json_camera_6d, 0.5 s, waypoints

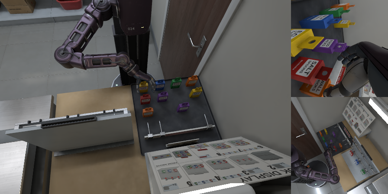R 1 -34 876, 9 93 36, 98 -13 11, 62, tips 12 2 105, 18 77 106, 3 77 106, -10 77 102, -23 79 90. Base. Camera 1768, 4 -46 -89
{"arm": {"position": [0.001, -0.034, 0.876], "rotation": [-0.150, -0.348, 0.926, 0.985, -0.134, 0.109], "gripper": 0.062, "thumb": [0.012, 0.002, 0.105], "index": [0.018, 0.077, 0.106], "middle": [0.003, 0.077, 0.106], "ring": [-0.010, 0.077, 0.102], "little": [-0.023, 0.079, 0.090]}, "base": [0.000, 0.000, 0.000]}

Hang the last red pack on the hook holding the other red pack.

{"arm": {"position": [0.000, -0.001, 0.921], "rotation": [-0.151, -0.341, 0.928, 0.985, -0.134, 0.111], "gripper": 0.062, "thumb": [0.013, 0.001, 0.105], "index": [0.018, 0.077, 0.106], "middle": [0.004, 0.077, 0.105], "ring": [-0.010, 0.078, 0.102], "little": [-0.023, 0.079, 0.091]}, "base": [0.000, 0.000, 0.000]}
